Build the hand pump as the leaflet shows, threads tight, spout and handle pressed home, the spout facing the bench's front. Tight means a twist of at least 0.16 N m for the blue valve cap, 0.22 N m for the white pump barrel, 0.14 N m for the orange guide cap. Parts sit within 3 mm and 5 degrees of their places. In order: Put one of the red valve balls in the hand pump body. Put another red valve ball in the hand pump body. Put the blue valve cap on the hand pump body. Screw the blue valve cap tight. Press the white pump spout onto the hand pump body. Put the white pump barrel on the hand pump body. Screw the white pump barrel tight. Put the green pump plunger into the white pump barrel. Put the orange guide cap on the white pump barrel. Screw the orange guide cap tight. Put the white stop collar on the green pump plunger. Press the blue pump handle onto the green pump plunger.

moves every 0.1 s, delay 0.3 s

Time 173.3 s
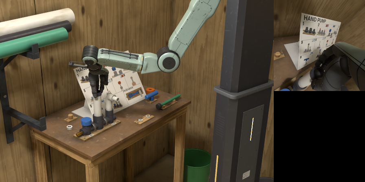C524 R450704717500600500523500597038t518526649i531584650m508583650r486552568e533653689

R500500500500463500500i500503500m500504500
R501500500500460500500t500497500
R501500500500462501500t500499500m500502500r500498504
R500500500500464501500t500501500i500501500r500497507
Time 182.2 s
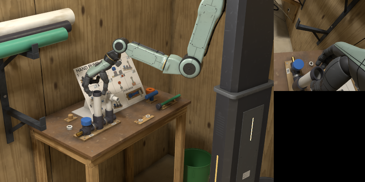C524 R449704717500600500400500492046t519523649i531589650m508588650r487549579e560664698

R500500500500464499500
R500500500500461499500
R500500500499459499500
R501500500499458499500
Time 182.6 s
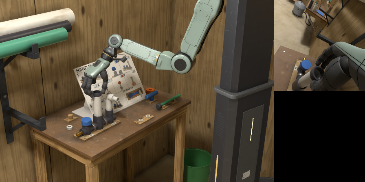C524 R450704717499600501417500444046t519523649i531589650m508588650r487549579e552661703

R501499500500457499500
R500499500500461499500
R500499500500470499500
R501500500500480499500
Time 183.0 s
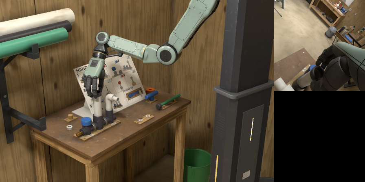C524 R450704717499600500467500406046t519523649i531589650m508588650r487549579e536653712

R501499499500491499500
hold
R500500501
hold
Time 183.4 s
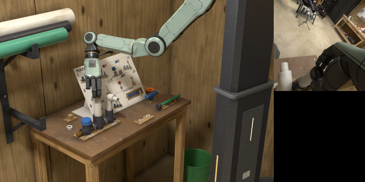C524 R450704716500600499507499400046t519523649i531589650m508588650r487549579e523644715

R500500500
Rt500504500i500498500m500497500
Rt500505500i500496500m500495500
R500500500500501500500t500505500i500496500
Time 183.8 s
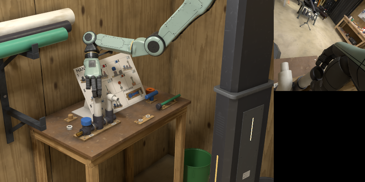C524 R450704717500600500507500400046t519523649i531589650m508588650r487549579e522643715

R500500500500502500500t500499500i500496500m500495500
R500500499500505500500t500499500i500496500m500495500
R500500499500512500500i500496500m499500500
R500501500500521500500i500496500m500501500
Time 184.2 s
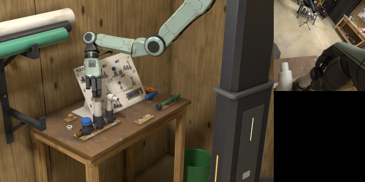C524 R450704717500600500506500400039t519526649i531585650m508584650r487549579e522643715

R500501501500530501500t501512498i499497499m500495498r500500499
R500500501500536501500t502525494i498491497m500488496r500500496
R500500500500538500500t504535490i498485496m499483494
R500500499500538500500r500500496
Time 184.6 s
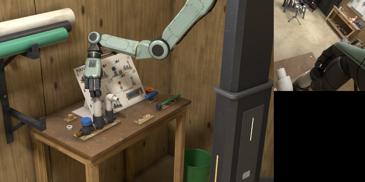C524 R450704716500600500481500402040t519524649i531582650m508583650r487549579e527647714

R500500499501538500500i498484496r500500497
R500500499501537501500t504533490r500500497
R500500500500535501500r500501497
R500500500500534500500
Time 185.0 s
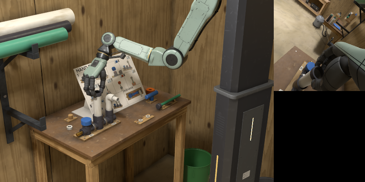C524 R450705717501600500430500429034t519527649i531581650m508581649r487549575e543657708

R500500500501533500500r500501497
R500500500501532500500
R500500500501531500500t505533490r500501497
R500500500501530500500
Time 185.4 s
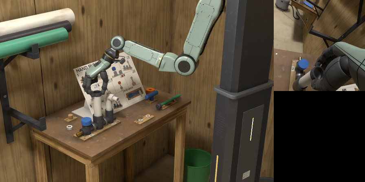C524 R450705717500600499403500476034t518527649i531581650m508581650r487550571e556662701

R500500500500529500500
R500500500500529500500
R500499500501529500500
R500500500501530500500
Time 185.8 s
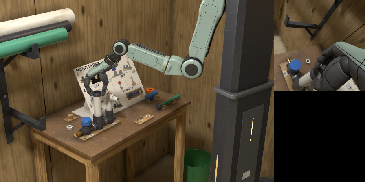C524 R450705717500600500403500523034t519527649i531581650m508581650r487551568e562664696

R499500500500531500500
R499499500500530500500
R499499500500525499500
R499499500500520499500
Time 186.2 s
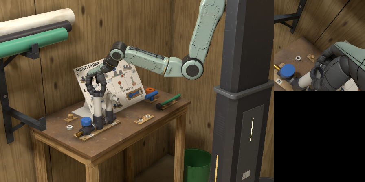C524 R450705717499600500423500564034t519527649i531581650m508581650r487551568e561664693

R500499500500518500500
R500499500500518500500t509533490m500484494r500501499
R500499500500519499500
R500499500500519499500
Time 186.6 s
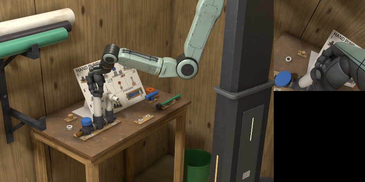C524 R449705717499600500450500587034t515527648i531580650m508581650r487551568e554662692

R500499500500518499500
R501499500500516499500t513533490m498482493
R501499500500510500500
hold
